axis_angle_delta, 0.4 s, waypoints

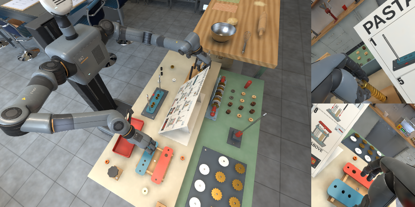R 624 -280 133, 0 -1 -100, 100 0 0, 70, tips 17 3 124, 28 90 125, 6 90 124, -16 90 121. L 739 319 162, -1 0 -100, -99 -14 1, 12, tips 16 -32 124, 25 -61 125, 6 -59 125, -13 -53 121. Base. Camera 799 -430 857, -27 46 -85, 89 44 -5

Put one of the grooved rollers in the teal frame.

right position: 0.0 0.0 0.0; gripper: 7.0; thumb: 0.0 0.0 0.0; index: 0.0 0.0 0.0; middle: 0.0 0.0 0.0; ring: 0.0 0.0 0.0
left position: -1.1 -0.6 2.0; rotation: 0.01 0.01 -1.00 1.4; gripper: 0.0; thumb: 0.3 -1.9 -0.6; index: -0.1 1.2 -0.5; middle: 0.0 0.5 -0.2; ring: 0.0 -0.1 0.0
base: 0.0 0.0 0.0
